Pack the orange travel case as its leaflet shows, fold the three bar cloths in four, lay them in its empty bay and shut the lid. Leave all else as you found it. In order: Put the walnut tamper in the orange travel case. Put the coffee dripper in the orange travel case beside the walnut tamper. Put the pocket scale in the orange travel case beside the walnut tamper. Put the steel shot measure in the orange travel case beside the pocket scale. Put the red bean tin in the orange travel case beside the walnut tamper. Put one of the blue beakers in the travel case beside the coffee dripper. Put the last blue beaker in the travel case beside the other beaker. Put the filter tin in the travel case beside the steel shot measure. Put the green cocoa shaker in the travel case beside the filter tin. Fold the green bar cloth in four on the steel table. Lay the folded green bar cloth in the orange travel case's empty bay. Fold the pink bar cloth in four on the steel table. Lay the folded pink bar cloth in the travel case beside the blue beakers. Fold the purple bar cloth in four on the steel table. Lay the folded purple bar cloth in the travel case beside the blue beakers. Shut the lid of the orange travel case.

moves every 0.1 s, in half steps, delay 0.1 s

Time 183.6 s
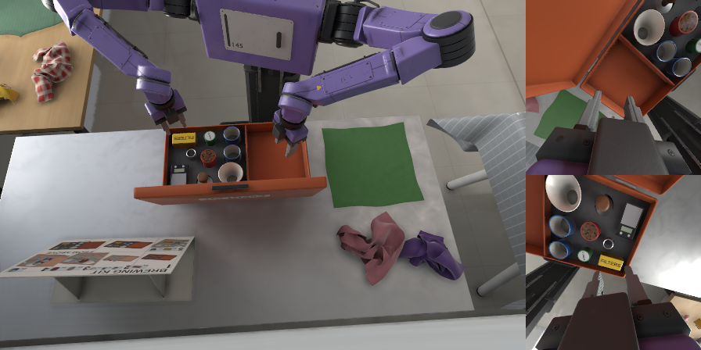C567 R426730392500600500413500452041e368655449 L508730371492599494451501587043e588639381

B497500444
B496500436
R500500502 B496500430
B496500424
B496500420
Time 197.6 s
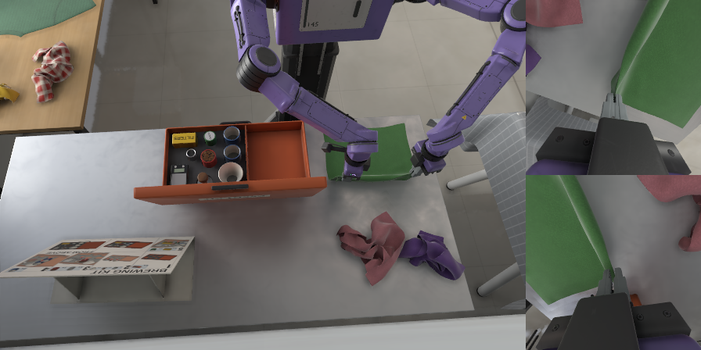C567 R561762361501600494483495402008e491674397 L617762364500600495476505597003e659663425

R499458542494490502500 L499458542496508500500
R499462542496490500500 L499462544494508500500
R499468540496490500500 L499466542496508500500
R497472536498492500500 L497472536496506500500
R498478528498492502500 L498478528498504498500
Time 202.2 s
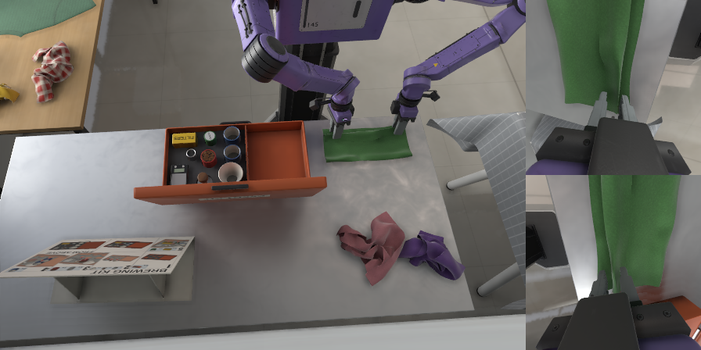C567 R559775408502598478520478404025e496668398 L614775411501598479505521598025e676672449

R498502530520500502500e484514497 L502502530520500502500
R497502536522500502500e484516497 L501502536522500502500
R497500538524500502500 L501500538524500500500
R495500534522500502500 L501500534520500500500
R496500526518500499500 L500500526516500499500
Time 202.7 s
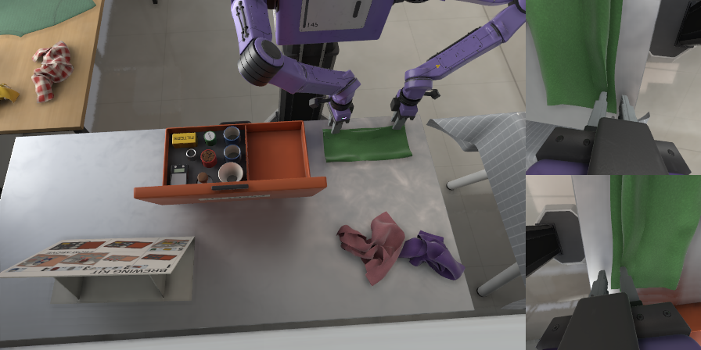C567 R558776414500600493520493402025e493671398 L615775418500600493505507600025e676671449

R499500516 L501500516510500501500
R499500508 L499500508506500500500
hold
hold
hold
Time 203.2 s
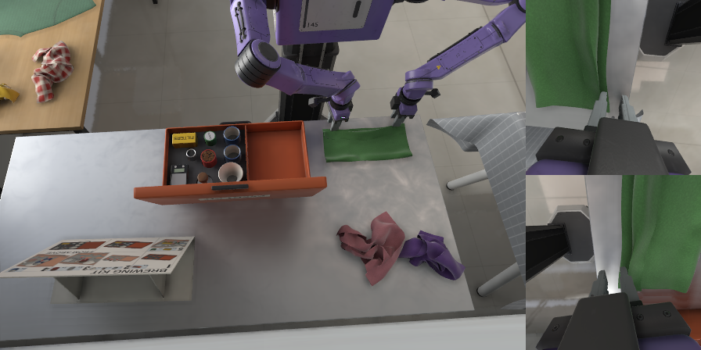C567 R558776417501600498520498402025e492672398 L615776420500600498505502600025e676670449

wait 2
R498492494500502500505 L500494494500498500505
R497486486502504500507 L501486486502496500508
R494480469502506500500 L502480470
R494478453502508500503 L504476454502494500500
R491476433502510500500e470492500 L505476434502492500500e486482477
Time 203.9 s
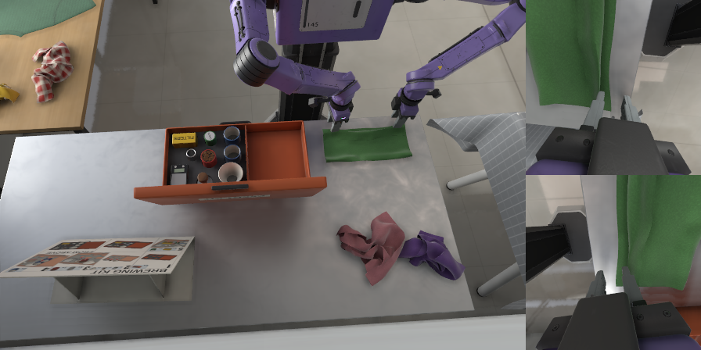C567 R557773414501600498518498402035e490670398 L615773417500600499503501600033e675668448

R488476415502512500500e466498499 L506476418502490500503e479482466
R487484403502512500500e468506500 L507484406502490500500e473482456
R488492397502512500500e476510500 L506490400502490500500e470486450
R490502401500510500500e486516499 L505500402
R491508411500508500500e490518499 L505508410500494502500
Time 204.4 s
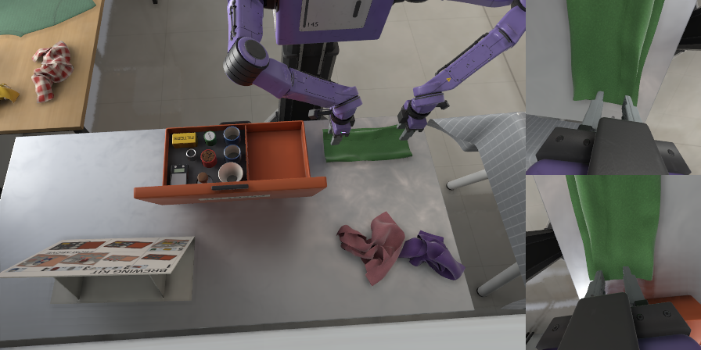C567 R555770396500600500510500400035e484671398 L617770400500600500497500600036e670665439

R494516427498506500500e500524498 L505516428
R494520443e502524498 L504520444498496500500
R497522462e504522498 L503522464
R498522476e506520498 L502522476
R499518488 L501518488
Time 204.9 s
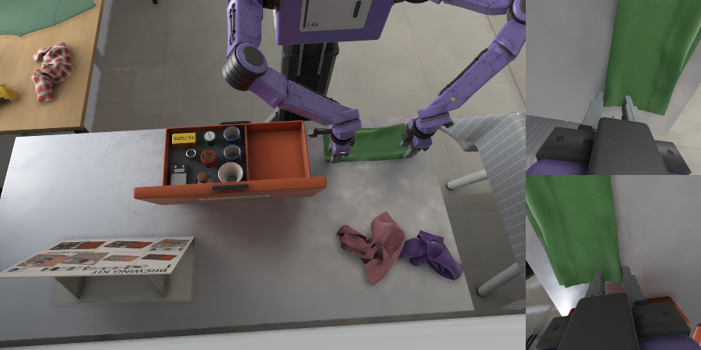C567 R555773383500600500506500400035e484675397 L618774387500600500494500600036e665666432

R500514494500500500500 L500514494
hold
hold
R500502502
L500500502
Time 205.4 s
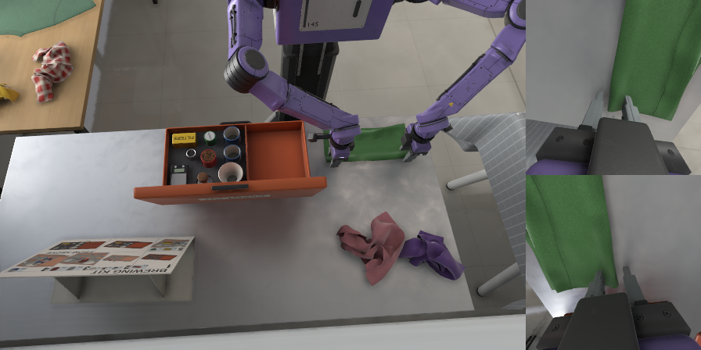C567 R555776382500600500506500400035e485677397 L618776386500600500494500600036e665667431

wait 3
R500502500 L500502500
L500504500
R500504500 L500506500
R500504500500500500496 L500506500500500500495
R500506502 L500504502
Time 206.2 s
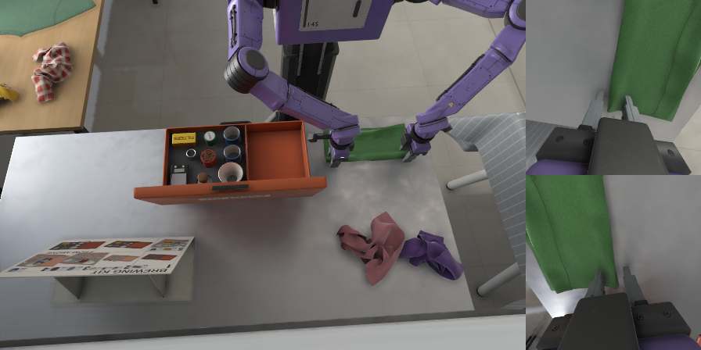C567 R555776382500600500506500400031e485677397 L618777386500600500494500600033e665667430

R500504504500500500495 L500504504500500500493
R500504504
R500504506500500500495 L500502506500500500495
L500504506
R500504506500500500495 L500504506500500500495
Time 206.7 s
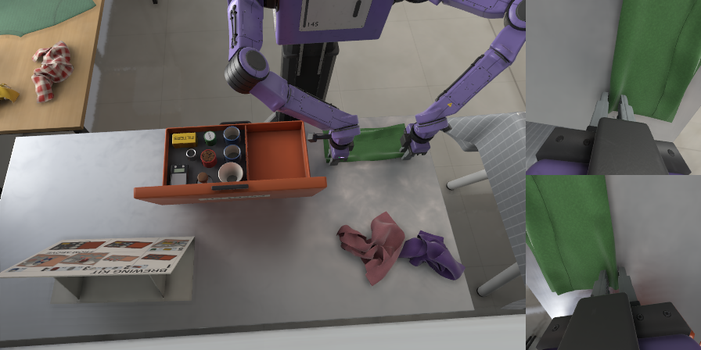C567 R555777382500600500506500400021e485677397 L618777387500600500494500600021e665668430

R500504504 L500506504
R500504504500500500495 L500506504500500500495
R500504504 L500506504
R500504506500500500496 L500504506502500500496
L500504506
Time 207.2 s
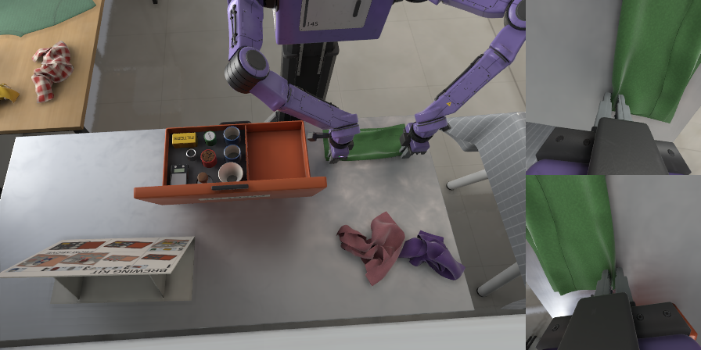C567 R554777383500600500506500400007e485677397 L618777388500600499494501600009e665668431

R500504506500500500495 L502504506502500500495
L502504506500500500495
R500504504
L502506506
hold
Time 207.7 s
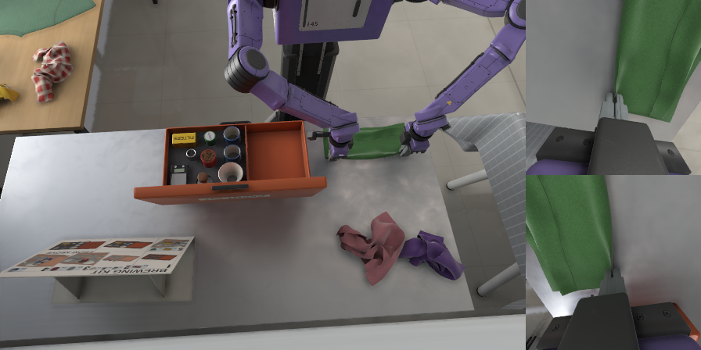C567 R554777384500600500506499400003e485677397 L617777388499600499494501600006e665667431

hold
hold
hold
R500496502 L504500502502500500508
R500488504 L504490504502500500490
R500474506 L502476504
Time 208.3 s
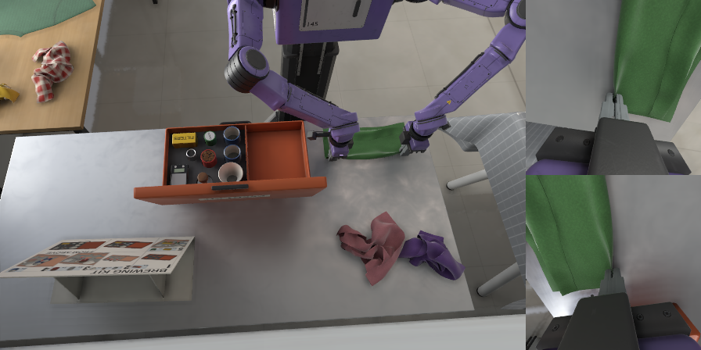C567 R554777384500600500506500400003e485676397 L618777389500600500494500600004e665667432

R497462508 L500462506
R497448512 L499450510
R497442516e486466503 L501440514500500498500
R499436518 L501436518e519478536
R498436522 L500436520
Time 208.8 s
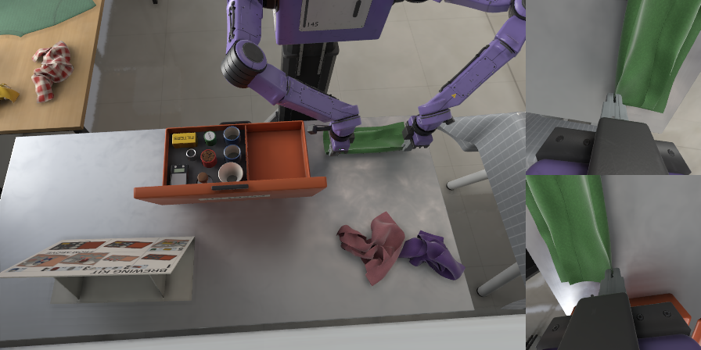C567 R554768386500600499506499400003e482669398 L618768391500600500494500600003e668662437

R498436524502500500500 L498438522
R498436526 L498438524
R498436528 L498438528
R498438530 L500438530
R500438532e491462511 L500438530
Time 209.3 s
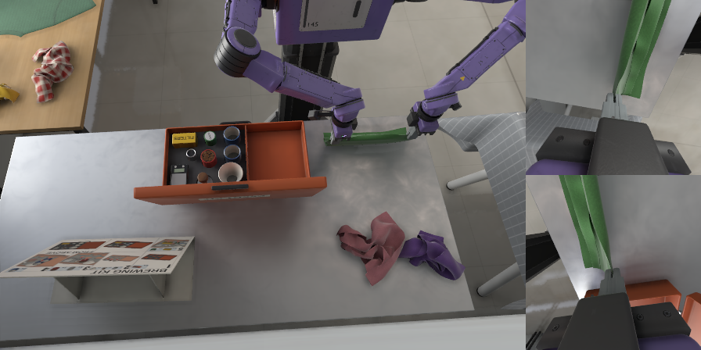C567 R554755391501600500506500400003e479660400 L617755395500600500494500600003e672659446

R500440530e485462513 L500440530
R498446528e489468511 L498446528
R498452524e491470511 L498454524e514502533
R498464520e493476510 L499464518
R499472514e495482508 L499474514
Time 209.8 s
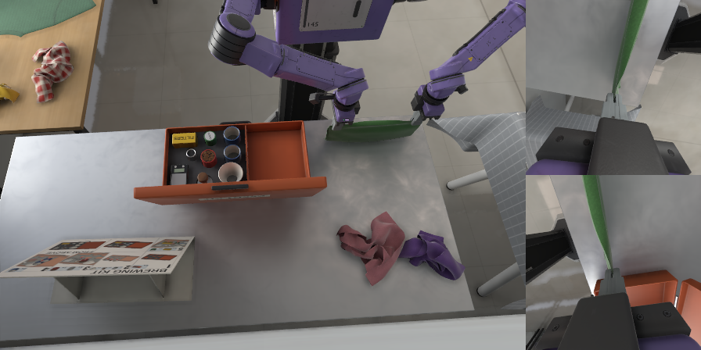C567 R553744397500600500506500400003e477653402 L617744401500600500494500600003e675658454

Re498490504 L500484506
L500492504
R500498502
hold
hold
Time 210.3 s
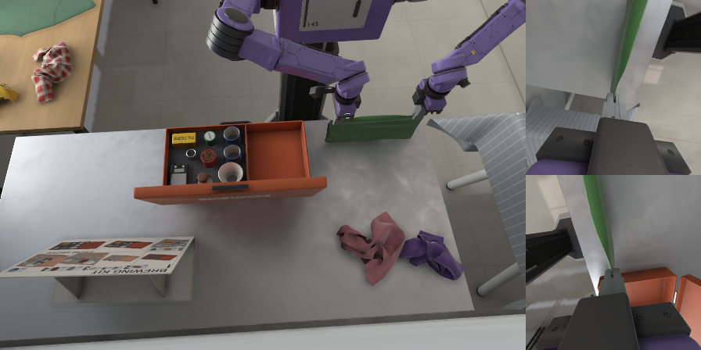C567 R553741398500600500506500400003e477652402 L617741402500600500494500600003e676658455

hold
hold
hold
hold
hold
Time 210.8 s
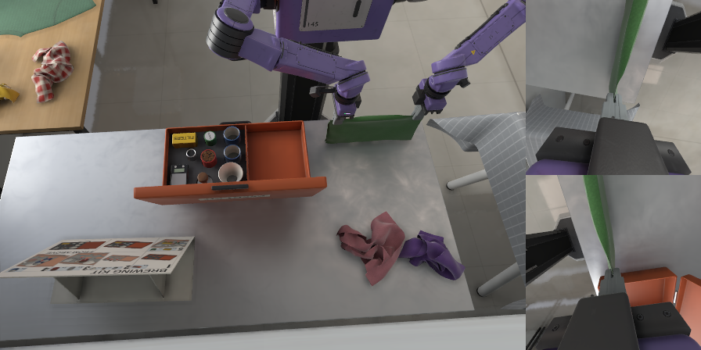C567 R553741399500600500506500400003e477652402 L617741402500600500494500600003e676658455

hold
hold
hold
hold
hold
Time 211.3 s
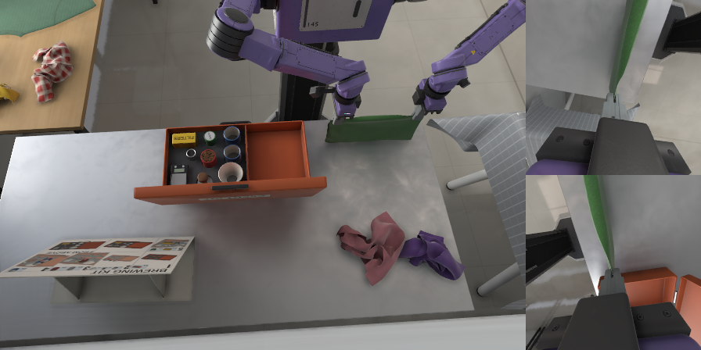C567 R553741399500600500506500400003e477652402 L617741402500600500494500600003e676658455

R498504494 L500504494
R499508488 L501508488
R500516480502500500500 L500514478502500500500
R500522472 L500520472
R501528464504500500500 L501526462504500500500
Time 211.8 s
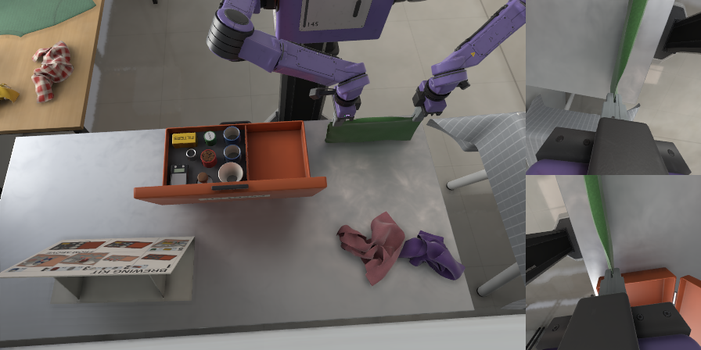C567 R553742397500600501506501400003e477653402 L617743400500600501494499600003e674657452

R501534458504500500500 L501532458504500500500
R502536454506500500500e509542487 L502536454506500500500
R502538454506500500500 L502536454506500500500
R502540454508500501500 L502538454506500500500
R502540454508500501500 L502540454506500500500
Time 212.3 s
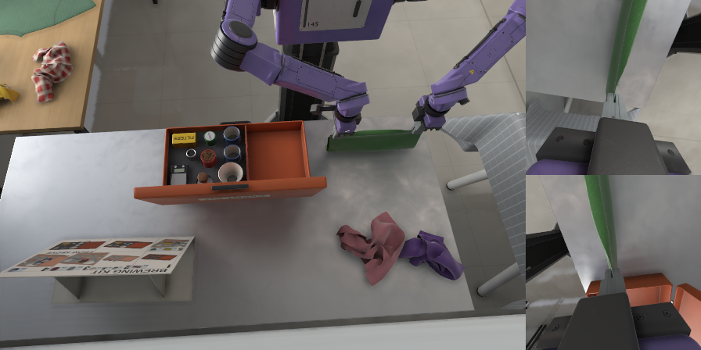C567 R554749388500600505506505400003e479661399 L618749392500600505494495600003e669656441

R502542454 L501540456506500500500
R501542456506500500500 L501542456508500501500e472520452
R501542456506500500500 L501542456508500501500e473528454
R501542456508500501500 L501542456508500501500e469526454
R501542456508500499500 L501542458508500501500e469528456
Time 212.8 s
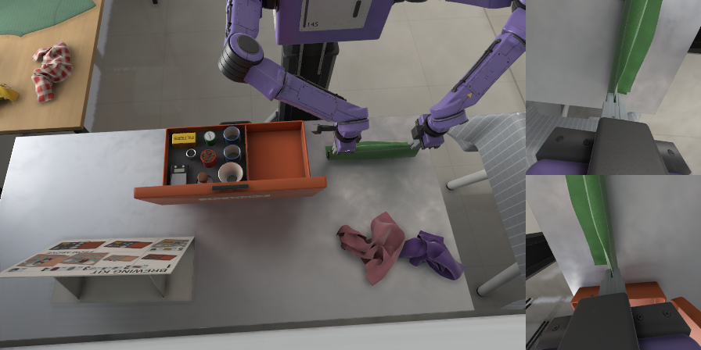C567 R554758379499599510506510401003e483669398 L618758382500599511494489599003e663660431

R501544458510500499500 L503542458508500501500
R501544458510502499500 L501544460510500501500
R503544460510500501500 L501544460510500501500
R503544458510500501500 L501544460510500501500
R503542460510500501500 L503542460510500501500
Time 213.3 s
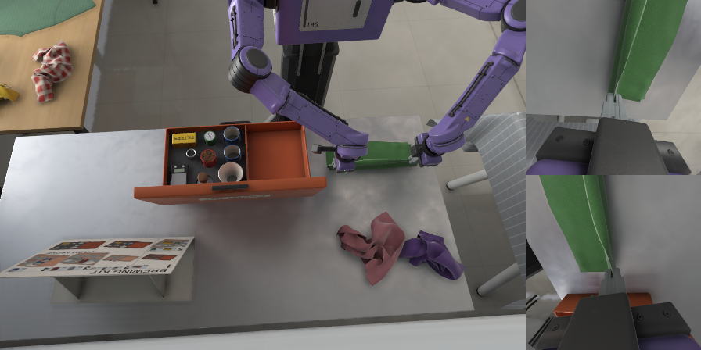C567 R555767370499598518506518402003e489679397 L619767374499598518494482598003e656666422

R501538462510500501500 L503538464510500501500
R500532468508500501500 L502532468508500501500
R500526476506500500500 L500524476506500500500
R501518484504500500500 L499518482504500500500
R499510490 L501512490
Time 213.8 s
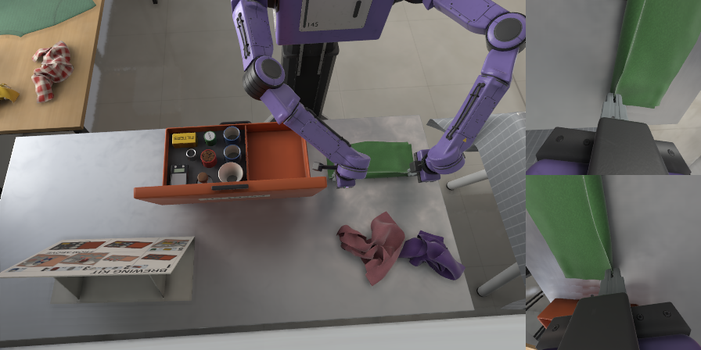C567 R555774363499597524506524403003e497688399 L619774367498597524494476597003e649673416

R500506496 L500506496
hold
hold
hold
hold
R500498500500500500510 L500496500500500500525
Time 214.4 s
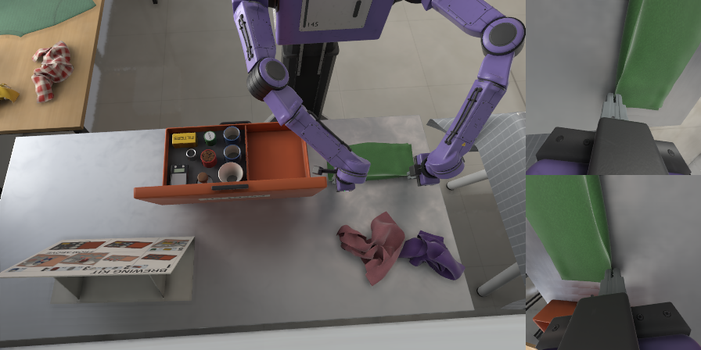C567 R556775362498597524506525403003e498689399 L619775366498597524494475597003e649674415

R500500500500500500518 L500492500498500500528
L500484498496500500500
R500500500500500500507 L498478498492500499503
R500498500 L496472498490502499500
R500494500498500500503 L492470497488506501500
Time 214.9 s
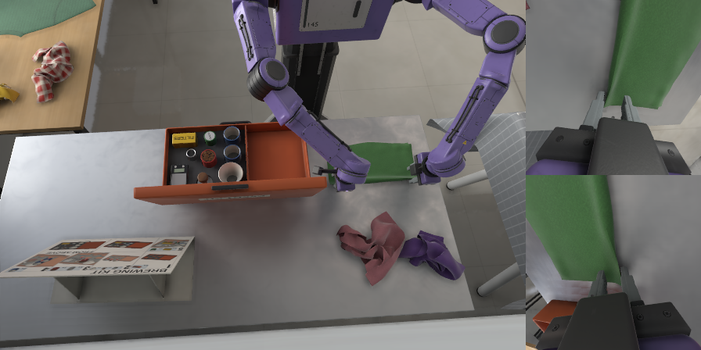C567 R556775362498597525506525403028e498689399 L619772366499598522494478597033e650671417

R502488500494500500500e486492497 L488468495488512501500
R504480502490502499503 L484472495490518503504e513488511
R508472505488504499500 L480478494490524505500
R509468509486508499500 L476484494492530505500
R515468513486514499500 L472488496493534508500
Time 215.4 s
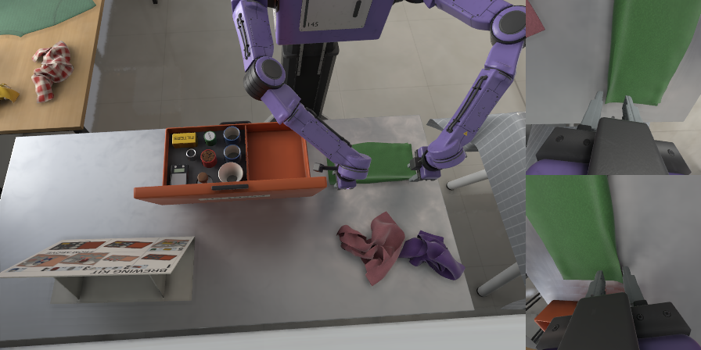C567 R556772362499598519505519402033e495685398 L616767365499599514505486599037e653668419

R519470519484520501504 L472492496493538508504
R522476526486528501500 L470496496493538508500
R524482530488534501500 L470496496493540508500
R525488534490540499500 L470496496493540508500
R527492536492544499504 L470496496495540508503
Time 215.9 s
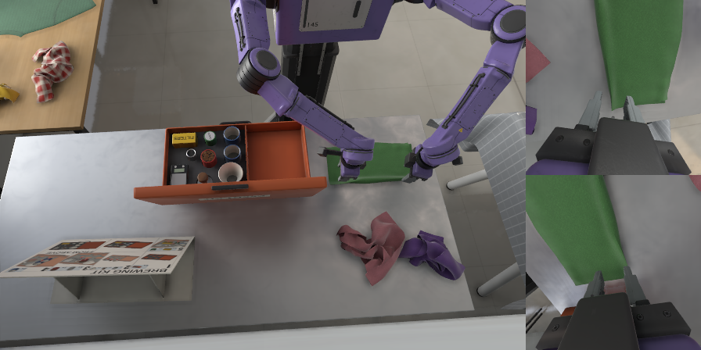C567 R560767367501600509488509401037e493676397 L611766364497599510532491594041e652669418

R529494538494546500500e510472503 L468496494495538508500e498510498
R529496538494548500500e514474503 L468496496493538508500e498514496
R529496538494548500500e520474504 L470496496493538508500
R529496538492546499504e520470506 L472498498496540506500
R527496538492546499500 L472500500496540506500
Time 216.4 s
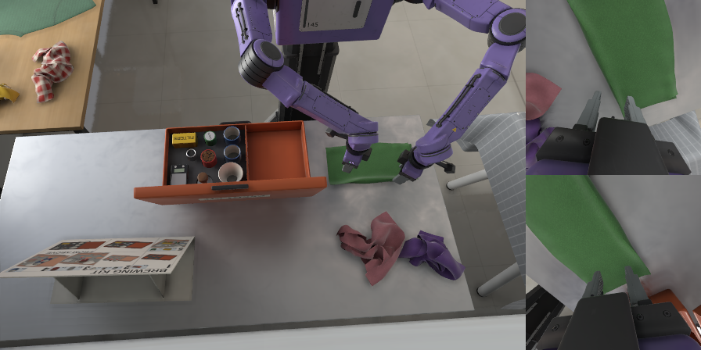C567 R566766375504600503456504410046e496670398 L604765362494600508557497582044e652671418

R527496536494546500500 L472504500496540504500
R530498532494548500500 L472506502498540502500
R530502528496548500500 L474510504498540500500
R532506527496548500500 L476512504498540500500
R532510523498548500500e543488513 L476512504498540500500
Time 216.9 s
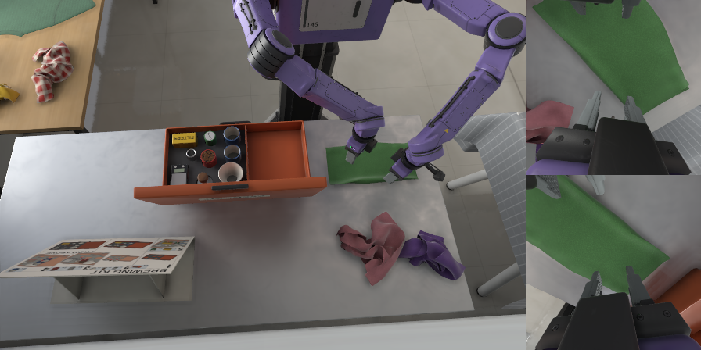C567 R572766381504600497429501430045e503664401 L599766363494600508578500563044e649673416

R533512521498546500500e543494513 L476512504498540500500
R533514519498548500500e543500513 L474512504500540500500
R533514519498546500500e547504514 L474512504500540500500
R533516517498548500500e545504515 L474512504500540500500
R533516519498548500500e539510513 L475514506498542500500
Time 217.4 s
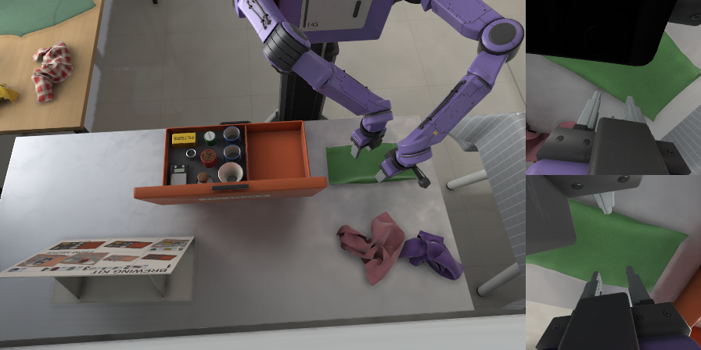C567 R579768386502600494410500457045e512664404 L594769363497600508593500538044e645675413

R533516517498546498500e531520508 L475514506498540500500
R529514516498542498500e522526504 L478512504498536500500
R525512514498536498500e514528501 L480510502498530500500
R517510511498528500500e506522500 L484508503500524500500
R514506507498522500500e506518500 L488506501500518500500
